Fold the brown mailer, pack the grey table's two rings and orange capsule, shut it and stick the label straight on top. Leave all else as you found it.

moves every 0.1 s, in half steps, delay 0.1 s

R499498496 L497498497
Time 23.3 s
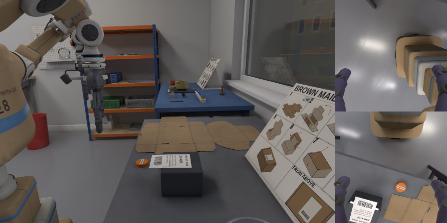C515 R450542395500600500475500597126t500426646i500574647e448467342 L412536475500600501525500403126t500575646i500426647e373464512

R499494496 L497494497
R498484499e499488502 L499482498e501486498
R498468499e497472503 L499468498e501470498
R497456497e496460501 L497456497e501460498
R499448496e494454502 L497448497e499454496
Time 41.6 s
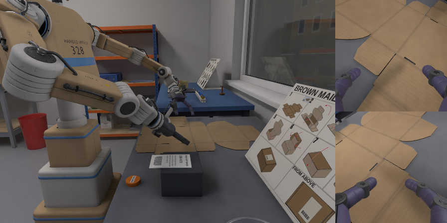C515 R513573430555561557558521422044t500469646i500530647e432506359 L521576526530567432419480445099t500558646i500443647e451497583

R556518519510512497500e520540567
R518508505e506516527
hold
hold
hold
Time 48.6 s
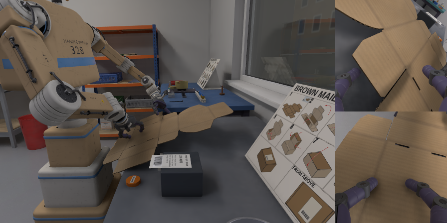C515 R459586480520569570589458516044t500470646i500531647e428525378 L494576513529544415428452450100t500558646i500442647e431511594

R501476498 L497498490
R501470498
R505470496t500499500
R518478484498500501500t500501500
R533486471494500502500t500502500
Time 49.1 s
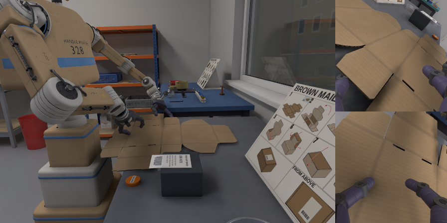C515 R460580479520569569589458517049t500465647i500531647e430523377 L494577511528543414426453453100t500558646i500442647e432513592

R542492465494500502500t500503500
R543494462494500502500
R545494462494500502500t500502499e526472490 L498496499i500499500
R542496465494500502500e525474493
R525506478e513488500
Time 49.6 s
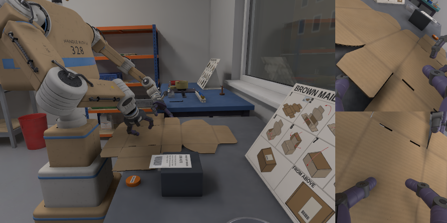C515 R472579470519573565590460519045t500469646i500531647e435517374 L494577511528543414426453453100t500558646i500442647e432513592

R508518491
R498526499 Li500501500
R496526499 L497494497501502498500
R498516499 L494484485505508488500
Rt500496502 L490474474510512476500
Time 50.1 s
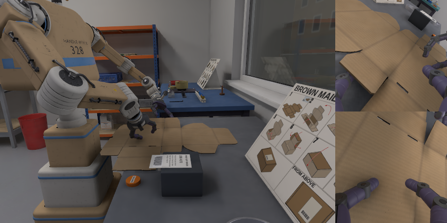C515 R473583468518574565590461519041t500473644i500531647e436517374 L493576510527543414424455453101t500558646i500441646e432512592

Rt500494503 L489474464514516471500
Rt500493503 L489480455516516470500i500503500
Rt500492503 L491494446514516471500i500503501
Rt500491503 L491506440514516475500i500504501
Rt500491503 L493520433510508491500
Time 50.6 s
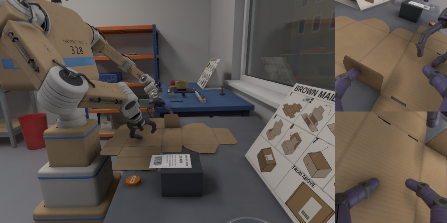C515 R473583468518574565590462519041t500473645i500531647e436517375 L491573499527547416410482461101t500558646i500441646e434512591

Rt500490503 L495528435504498507500
L497534449503494512500
Rt500489502 L499532469503494510500
L497498505500500500500e503494503
Rt500488502 L496462537498504492500e495474541
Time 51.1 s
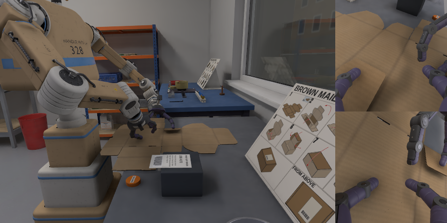C515 R474583468517574565590462519042t500472646i500531647e436517375 L490580486526551418411480459099t500558646i500443647e438517580

L500454563495504491500
R498514499497500497500 L501464568494502495500
Rt500488503 L501480546496500499500i500499499
Rt500487503
Li500498499
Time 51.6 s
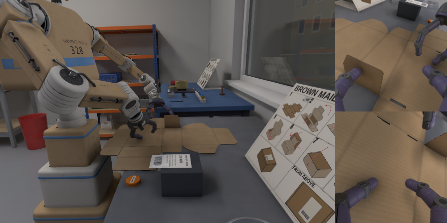C515 R474582468518574565590462519043t500471646i500531647e436516375 L491572499527547416409483462098t500558646i500444647e435511591

Rt500486502 Li500499500
R496510499 L501498504
R488492503499502496500t500486502 L508504521496500501500
R476476511501502496500t500486502 L516512535492498502500
R455476530505502496500 L518528526493496506500
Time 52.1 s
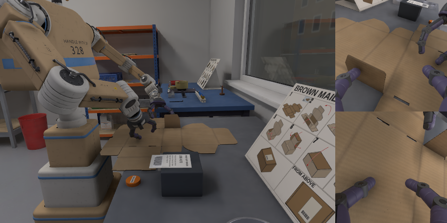C515 R473581468518574564590461519051t500462647i500531647e436516375 L493573502527546415409482462100t500558646i500442646e434511591

R438488545509500495500t500504500 L514538506497494511500
R439502547509500495500t500510499 L505526496
R451512537508500498500t500510498 L499508498501498504500
R469520522504500499500t500506499
R485522506t500503499 L499498498500500500500
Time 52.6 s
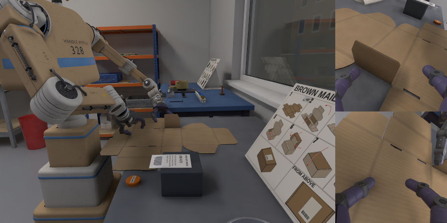C515 R459581479520570569589458516047t500467646i500531647e430523376 L495580504526545415412475459100t500558646i500442646e435514587

R494522500
R496522499e499504504
R498514499
R498504499t500497501 L497496497
R498500499 L497496482498500499500
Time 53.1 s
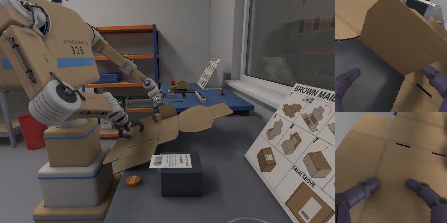C515 R458586479521569569589458516043t500471645i500531647e428525378 L495580504526545415412475460100t500558646i500442646e436514587

Rt500497501 L496498464495500497500
Rt500496501 L495498454493500498500
R498496499 L496498457493500498500
R499484498t500495501 L498498473
R504472499
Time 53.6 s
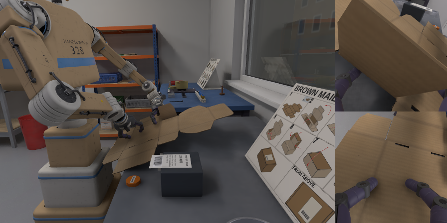C515 R458585479520569569589458516044t500470646i500531647e428525378 L495580495527541413411475461100t500558646i500442646e436517582

R508468498 L498496499
R513468496t500500501
R532480488496500501500t500502500
R553488480492500502500
R562492478490500503500t500502499
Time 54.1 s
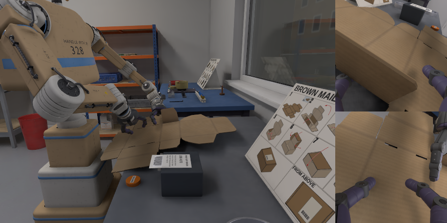C515 R464579478520571568589458516046t500467647i500531647e432522377 L495580494527541413411475461100t500558646i500442646e436518582

R558494479492500502500 Li500499500
R535506485
R510520493498500501500
R498524499
R498524499 L496496499501500498500
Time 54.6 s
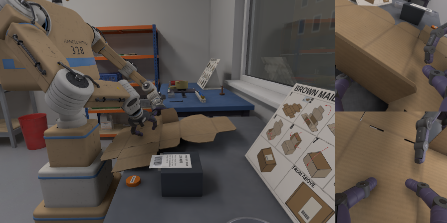C515 R474581474519574565590461518044t500470646i500531647e437518379 L495580494527541413411475461101t500558646i500441646e436518582

R499522498 L487486498504500484500i500501501e492496515
Rt500496502 L479476500507500469500i500503501e477496530
Rt500494503 L473478502512500461500e472498531
Rt500492503 L471488502513502461500i500507501
Rt500491504 L471494502514502463500i500508501
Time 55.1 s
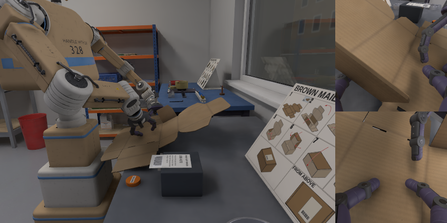C515 R473582474517574565591462519040t500474644i500531647e437518379 L491577495535540415408497460105t500558646i500437646e432517586

Rt500490504 L472498504516502462500i500510501
Rt500489504 L472500504516500462500i500511502
Rt500489504 L472504504516500462500i500512502
Rt500488504 L473504506518502463500i500512502
Rt500488504 L479504506519504465500
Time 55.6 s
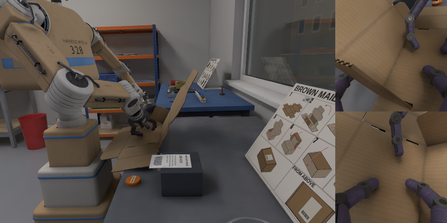C515 R473582474517574565591463518042t500472645i500531647e438518380 L485578496547538420413532464102t500559646i500440646e425519590

Rt500487504 L484508503514502477500i500509501
L492512500505500490500
Rt500487503 L495512497i500505500
L496514499i500504500
Rt500487502 L496514499i500503500
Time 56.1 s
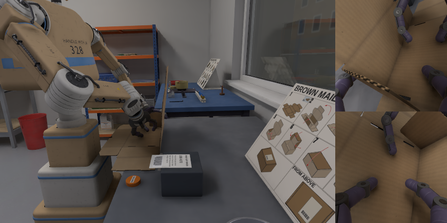C515 R474582474518574565591462518043t500470647i500531647e437518380 L483580497551537422417546468096t500557646i500444647e423521590

Lt500503501
Li500504501
Lt500505500
Rt500482501i500504500 Lt500506500i500504501
Rt500477500i500508500 L498512499504498493500
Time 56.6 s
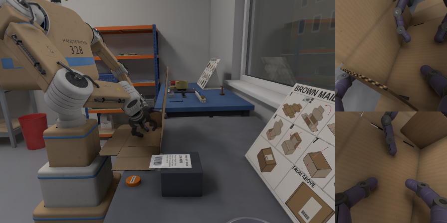C515 R474582474518574565591462518044t500470647i500531647e437518380 L483580497550537422416544468096t500555647i500443647e423521590

Rt500476499 L498510499504498491500t500507499i500504501
Rt500476500 L496510499505498490500t500507499
R491512496t500476500 L496510499505498488500t500508499
R490494488499498496500e500492487 Lt500508499i500503500
R492476473501498498500t500477500 Li500502500
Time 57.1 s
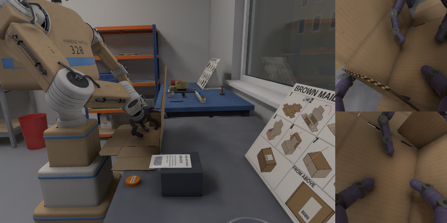C515 R475582474519574565590461518058t500464645i500538647e438518380 L483580497551534421418547467096t500556646i500444647e422521590

R492476438507500496500 Lt500509499
R491486405514500492500t500501500 Li500501500
R488496389518500491500t500514501 Lt500510499
R490498386519502492500t500516501
R490500386519502492500t500512500 Li500501500
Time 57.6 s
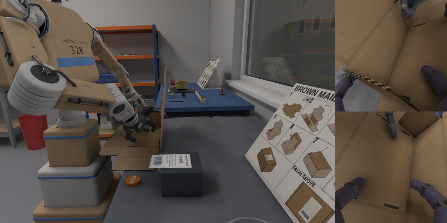C515 R473578453523566571588455514069t500453646i500538647e428513363 L483579497551534421418548467096t500556646i500444647e422521590

R493500390518502491500 Lt500511498i500500499
R494502393516502491500 Li500500499
R504504401516502491500 Li500501500
R541504434509504489500 Lt500512498i500500501
R576502469500506487500e534504515
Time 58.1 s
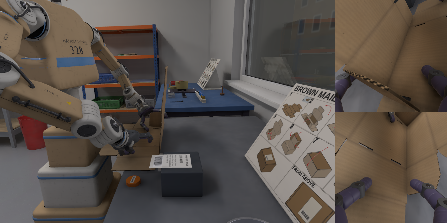C515 R473579426529554579585447505060t500461646i500538647e414506349 L483579497551534421418548468098t500557646i500442646e422521590

R565500514498494492500e552508528
R526496547497482497500 Li500502500
R476496545494488495500 Lt500513498i500503500
R444498529491500492500
R432496530493508496500i500499499
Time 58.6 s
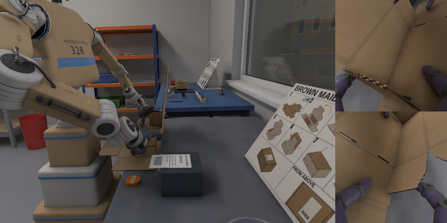C515 R480579431528554580581442511061t500461646i500539647e422508353 L483579497551534421418548467100t500558646i500442647e422521590

R437494541494512500500
R456494555494516502500i500497499 Lt500513497
R472494567495516504500i500496500
R488496572495514504500
R502498570492514502500
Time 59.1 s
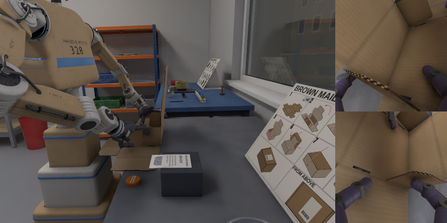C515 R469578445537559572582443505060t500461646i500538646e414511352 L483579497552534421419548467100t500558646i500442647e422521590

R520496567492516502500
R533496561495516504500
R540496544495514504500e536520546
R535498527497510503500i500501500e532510532
R498496499499504504500i500502500e506496500
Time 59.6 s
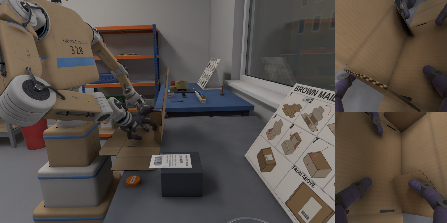C515 R476578460544563564584446496057t500461646i500535646e420520364 L483579497552534421419548467100t500559646i500442647e422521590

R458494471504498507500 Lt500512498
R452492450509496510500i500503500
R461494438514498511500
R469496430519496507500
R471494421522492504500
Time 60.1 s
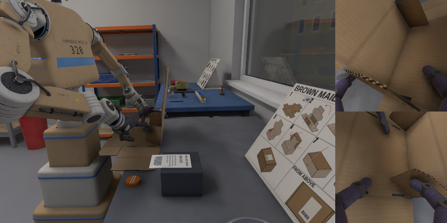C515 R468577450539562568588453493060t500461646i500538646e416516357 L483579497552534421419548467100t500559646i500442647e422521590

R471492417523488500500 Lt500512499
R473492422520488496500
R483494449513492496500
hold
R499498496
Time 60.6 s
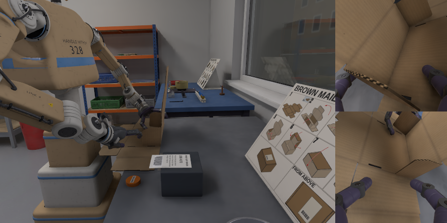C515 R462575433533550580588453493060t500461646i500538646e407505346 L483579497551534421418548468100t500558647i500442647e422521590

hold
R493502496502498499500 Lt500513497
R469514478513492496500 Li500502500
R443530456527486492500
R438550458529484492500
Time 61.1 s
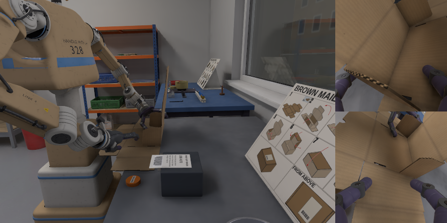C515 R458577430531544584587452493060t500461646i500538646e405505346 L483579497551534421418548467100t500559646i500442647e422521590

R446562480527486492500
R470542519515490495500
R490510551
R501470546494500502500
R500442529490500503500e502460470 Li500502501
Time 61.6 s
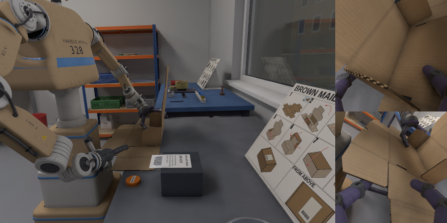C515 R449586432524529593586449494060t500461646i500538646e404515352 L483579497551534421418548467100t500559646i500442646e422521590

R502432527488500503500
R503434539487500504500
R503452553487500504500
R503466566487500504500 Lt500502500i500505501
R500486571487500504500 Lt500495501i500510501
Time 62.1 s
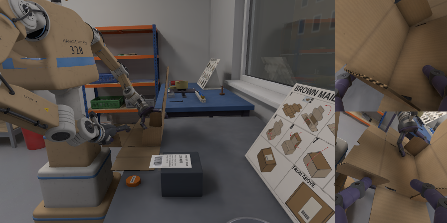C515 R450572443523541588588452500061t500461646i500538646e405507346 L483579497552534421419548467100t500559646i500442647e422521590

R500502571487500504500 Lt500491501i500516501
R501518566485500505500t500501501 Lt500492501
R501532560485500505500 Lt500495500i500512501
R501540546487500504500 Li500506500
R498536530490500501500 Lt500503500i500503500
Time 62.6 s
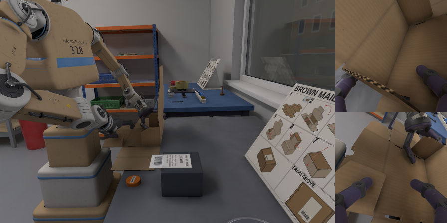C515 R450577460521553582589455506060t500462646i500538646e412516355 L483580497552534422419549468081t500548647i500450647e422522589

R498522515494500500500 Lt500504500i500501500
Rt500499500 Lt500505500i500499500
R500502500 Lt500506499
Rt500498500 Li500499499
Rt500497500 Lt500507500
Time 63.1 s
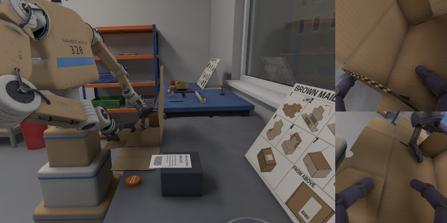C515 R450581463521557580590456508059t500463646i500538646e414520360 L483580497552534422419549467084t500547647i500447647e421522589

Lt500507500
Lt500504499
Rt500497500 Lt500505499i500503501
Lt500507498i500504501
Rt500497500 Lt500509498i500506501
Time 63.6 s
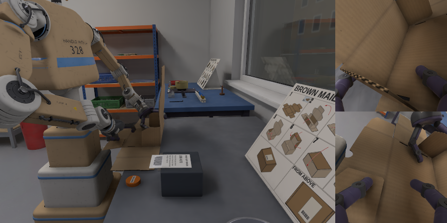C515 R451581463521557580590456508059t500462646i500538646e414520360 L483580497552534422419549467085t500548646i500446646e421522589

Lt500509499i500507501
Rt500497500 Lt500509500i500508501
hold
hold
Rt500496501
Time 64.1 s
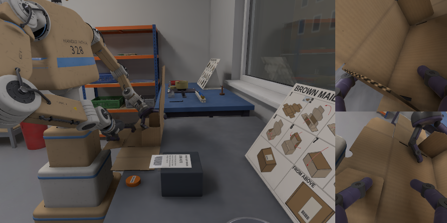C515 R451581463521556580590456508060t500462645i500538646e414520360 L484580497553534422420549467084t500550645i500449647e421522589

hold
hold
hold
R497474474507514504500
R496452449514526511500e462464449 L492510502
